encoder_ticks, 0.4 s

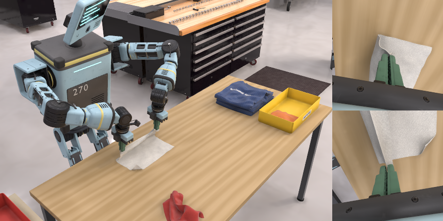R joints 100 19 -110 96 -85 72 -15, 397 -55 98, -15 0 -99, 99 1 -15, 3. L joints 109 38 -123 108 96 -66 -25, 393 200 99, -14 1 -99, 99 0 -14, 2. Torso joints 504. Base. Camera 1522 -909 1138, -59 62 -51, 73 68 -2
3183,2260,801,3143,1083,2869,1877,3,3291,2481,653,3274,3137,1300,1764,2,504,0,0,2048

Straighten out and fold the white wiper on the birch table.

3132,2212,808,2978,1124,2889,1758,4,3240,2437,656,3133,3195,1294,1656,3,504,0,0,2048
